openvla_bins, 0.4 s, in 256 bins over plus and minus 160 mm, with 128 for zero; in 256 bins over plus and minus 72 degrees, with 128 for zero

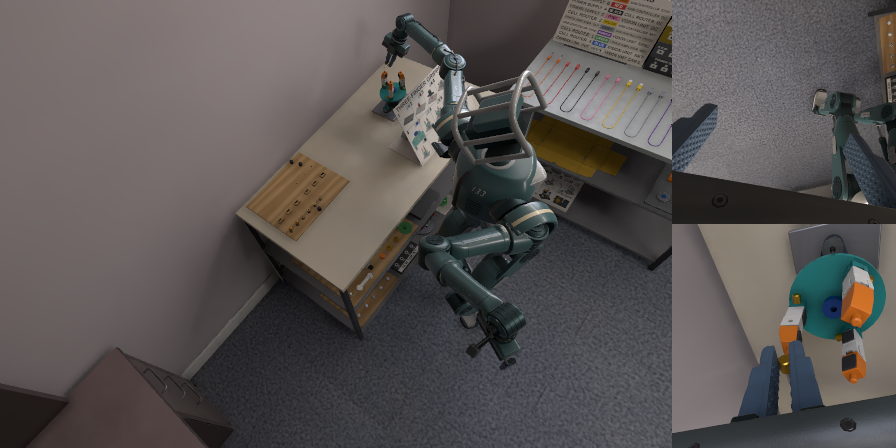R 241 -731 1931, -21 48 86, 77 62 -16, 11. L 407 315 1114, 15 50 85, -34 -78 52, 110. Base. Camera 1548, -15 -50 -85

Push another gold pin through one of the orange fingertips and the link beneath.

141 126 167 126 130 130 16 128 128 128 128 128 128 255 128 128 128
